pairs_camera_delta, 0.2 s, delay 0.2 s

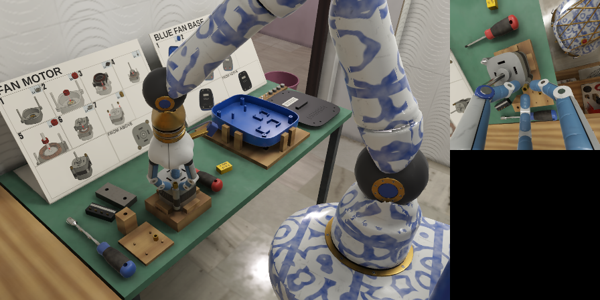R -107 66 856, -3 66 75, 1 75 -66, 20, tips 0 -18 146, 16 9 147, -15 9 147. Base. Camera 682, 1 -81 -58

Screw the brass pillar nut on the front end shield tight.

position x=+0 y=+3 z=+2 rotation rx=+1.6 ry=-34.4 rz=-38.8 grip=-4 thumb thumb_x=+0 thumb_y=+2 thumb_z=+1 index index_x=-3 index_y=-2 index_z=+0 middle middle_x=+3 middle_y=-2 middle_z=+0 | base forward=+0 left=+0 turn_left=+0.0
